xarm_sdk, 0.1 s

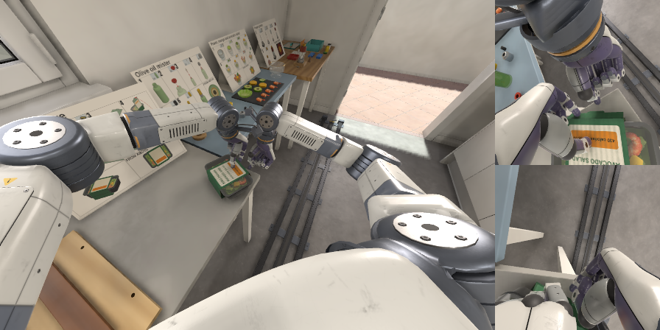R 501 -206 807, -15 68 -72, 15 -70 -69, 0, tips 22 45 80, 18 48 125, 6 44 74, -10 40 66, -22 39 59. L 519 -160 841, -22 25 -94, -61 72 33, 24, tips 14 -18 124, 15 -70 125, 6 -44 66, -10 -41 59, -21 -40 54. Base. Camera 121 -31 1305, 60 -26 -76, -40 -92 0
right.set_servo_cartesian([500.8, -206.1, 807.5, -136.2, -0.1, 12.3])
right.set_gripper_position(0)
right.move_thumb(21.5, 44.7, 80.2)
right.move_index(17.6, 48.1, 124.6)
right.move_middle(6.1, 43.5, 74.3)
right.move_ring(-10.0, 40.3, 66.1)
right.move_little(-22.0, 38.9, 59.4)
left.set_servo_cartesian([519.1, -159.7, 841.3, 160.7, -0.2, -139.5])
left.set_gripper_position(211)
left.move_thumb(13.9, -18.1, 124.4)
left.move_index(15.0, -70.1, 124.9)
left.move_middle(6.5, -43.9, 66.4)
left.move_ring(-9.8, -41.4, 59.2)
left.move_little(-21.5, -40.3, 53.5)
base.move(0.0, 0.0, 0.0)

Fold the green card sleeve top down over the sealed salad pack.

right.set_servo_cartesian([501.1, -206.1, 807.2, -136.1, 0.0, 12.3])
right.move_thumb(21.8, 44.5, 80.6)
right.move_index(17.5, 47.9, 125.0)
right.move_middle(6.1, 43.6, 74.6)
right.move_ring(-10.1, 40.5, 66.5)
right.move_little(-21.9, 38.9, 59.3)
left.set_servo_cartesian([519.0, -158.0, 837.1, 160.8, -0.1, -139.2])
left.set_gripper_position(82)
left.move_thumb(15.0, -21.8, 123.8)
left.move_index(16.0, -70.1, 124.9)
left.move_middle(6.5, -44.0, 69.4)
left.move_ring(-9.8, -41.5, 61.8)
left.move_little(-21.4, -40.0, 55.6)
